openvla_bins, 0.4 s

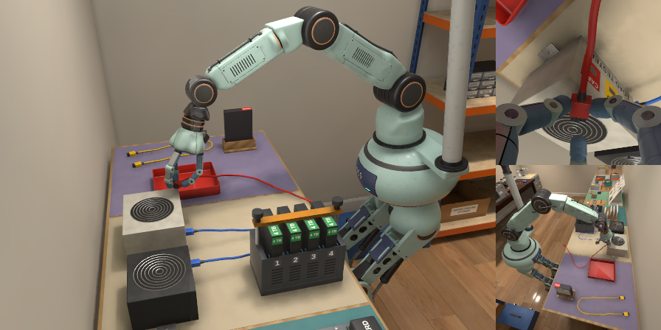R -189 43 1189, -27 93 25, 57 36 -74, 33, tips 0 -16 146, 13 12 145, -34 20 146. Base. Camera 757, -2 -87 -49

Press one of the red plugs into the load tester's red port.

120 131 137 130 128 129 32 128 128 128 128 128 128 128 128 128 128 128 128
